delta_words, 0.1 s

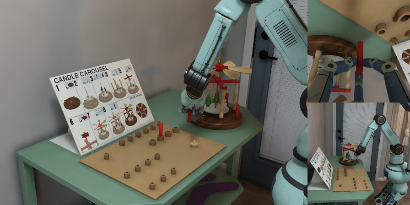R 158 508 1296, 1 72 69, -86 -35 38, 18, tips 0 -12 146, 10 11 145, -20 12 146. Base. Camera 1436, 1 35 94, 100 -2 0

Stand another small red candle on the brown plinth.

R right 40 up 5 away 42 cw 2 close 15t500508496i494491496m500500500
